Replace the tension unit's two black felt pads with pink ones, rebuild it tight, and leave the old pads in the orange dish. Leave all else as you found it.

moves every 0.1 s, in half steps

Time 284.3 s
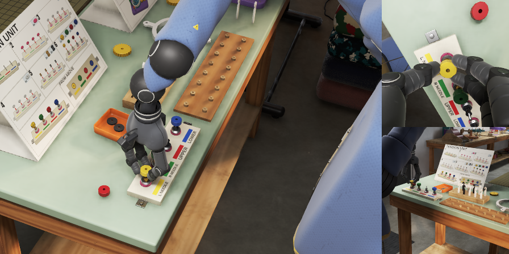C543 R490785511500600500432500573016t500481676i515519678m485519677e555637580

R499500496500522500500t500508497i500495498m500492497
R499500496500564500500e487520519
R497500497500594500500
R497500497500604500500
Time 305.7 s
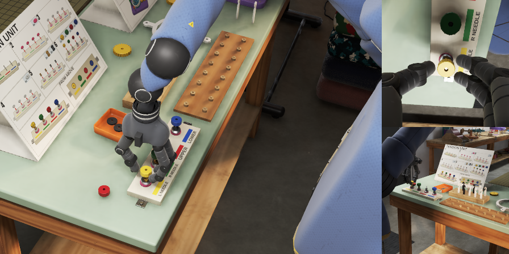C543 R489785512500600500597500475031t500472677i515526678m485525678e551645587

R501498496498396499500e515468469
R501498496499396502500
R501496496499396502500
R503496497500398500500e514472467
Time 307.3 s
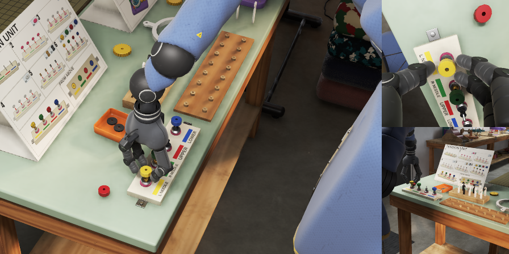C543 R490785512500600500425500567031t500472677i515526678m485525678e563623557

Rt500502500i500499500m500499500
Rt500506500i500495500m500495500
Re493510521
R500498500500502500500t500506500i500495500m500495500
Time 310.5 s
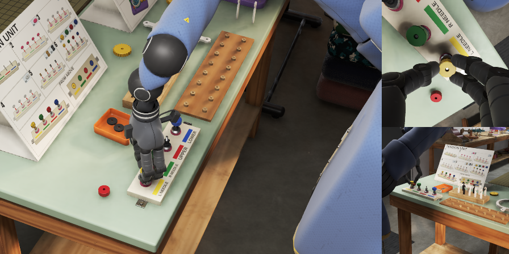C543 R489785513500600500534500406015t500480677i515518678m485518677e545659599

R503500497500590500500
R501500496500594500500e488530517
R503500497500596500500
R502500494501598498500
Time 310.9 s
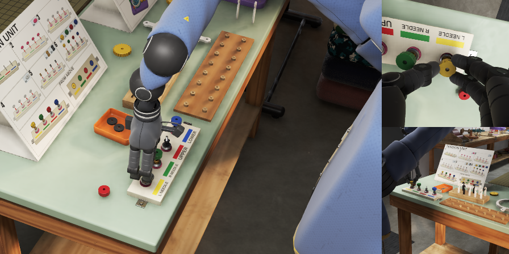C543 R490785513500600500467500406015t500481676i515518678m485518678e543665602

R501500496501598498500e488534511
R501500496502600501500
R499500496502600501500e490530511
R499500496500590500500
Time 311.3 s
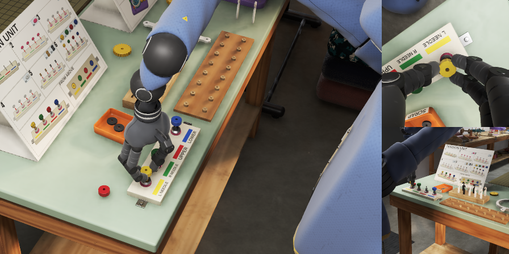C543 R490785513500600500412500452015t500481677i515518678m485518677e541671605

R499500496500556500500
R499500497
hold
hold
R501498498500500500500
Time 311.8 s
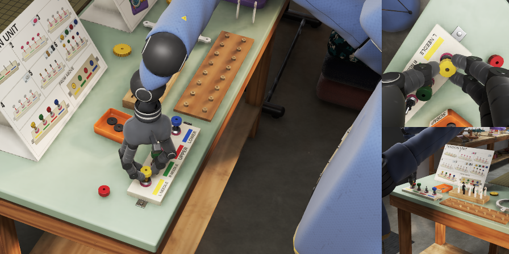C543 R490785512500600500403500475015t500481676i515518678m485518677e540674606

hold
hold
hold
R499500497t500508497i500493497m500495498e502492494
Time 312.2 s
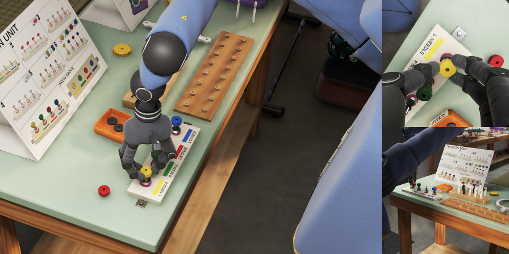C543 R490785512500600499403500475015t500481676i515518678m485518677e540674606

R499500497502498501500t500503499i500497499m500498499e505480491
R499498497t500499500i500501500m500501500e507474487
R499496497500492500500t500498500i500502500m500502500e508474490
R498496499500458500500t500497500i500504500m500504500e510474491
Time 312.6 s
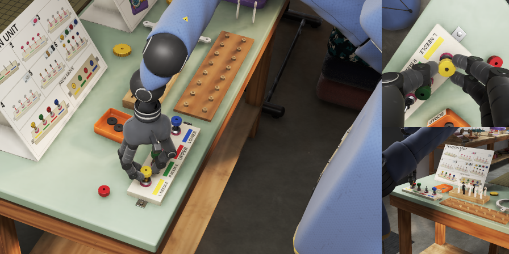C543 R490785512500600500404500472018t500478677i515519678m485519677e542669603

R498496499500422500500t500497500i500505500m500505500
R499496497500404500500t500495499i500506500m500505500e510472489
R501498498500402500500t500495499m500504500
R501498496500400500500t500497500i500502500e512470485
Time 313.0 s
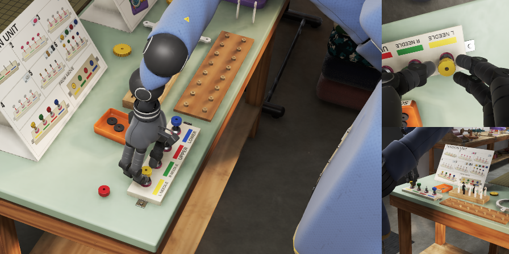C543 R490785513500600500447500415030t500472676i515526678m485525677e544662601

R499498497500406500500
R499498497500410500500t500501500e504490495
R501498498500408500500t500501500m500501501
R500498500500404500500
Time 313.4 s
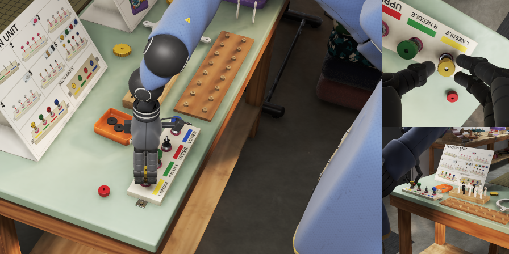C543 R490785513500600500512500401031t500473676i515526678m485526678e545658598

R501498498500402500500e510472484
R499498496500400500500
R499498496500402500500e512470479
R499498496500400500500
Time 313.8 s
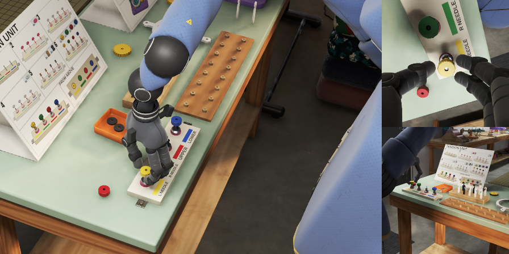C543 R489785512500600500575500434031t500473676i515526678m485526678e548652594

R501498496500398500500e513468475
R501498496499396502500
R501498498499396502500e515468476
R501498498500398500500
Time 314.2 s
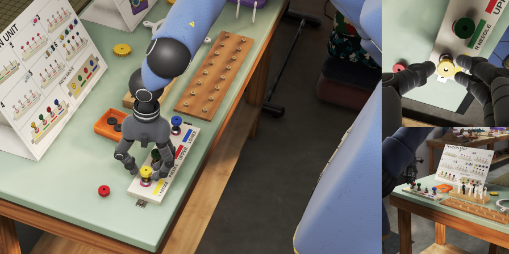C543 R489785512500600500600500505031t500473676i515526678m485526678e551645588

R501496496500398500500e513470469
R502498494498396499500
R501498496500396500500e516470467
R501498498500396500500
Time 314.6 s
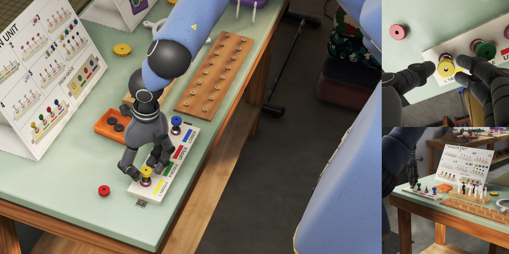C543 R489785512500600500569500573031t500473676i515526678m485526678e554638581

R501496496500396500500e515470463
R503498499498398499500
R503498499497398501500e517472464
R503498499499396502500
